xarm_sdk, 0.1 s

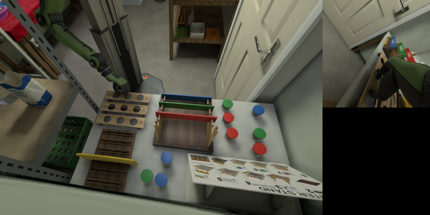R 290 -357 19, 23 -44 -87, 89 46 0, 13, tips 15 28 124, 15 69 125, 6 44 66, -10 38 58. Base. Camera 817 -629 741, -34 39 -85, 81 58 -6
arm.set_servo_cartesian([290.1, -357.0, 18.9, -180.0, 29.9, 117.4])
arm.set_gripper_position(116)
arm.move_thumb(15.3, 28.0, 124.2)
arm.move_index(15.4, 68.6, 125.0)
arm.move_middle(6.3, 43.6, 65.9)
arm.move_ring(-10.0, 38.0, 58.4)
base.move(0.0, 0.0, 0.0)

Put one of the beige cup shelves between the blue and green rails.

arm.set_servo_cartesian([290.1, -357.2, 25.8, -180.0, 29.9, 117.4])
arm.set_gripper_position(0)
arm.move_thumb(16.2, 39.8, 121.2)
arm.move_index(16.3, 57.1, 122.5)
arm.move_middle(6.3, 43.6, 65.8)
arm.move_ring(-10.0, 37.9, 58.4)
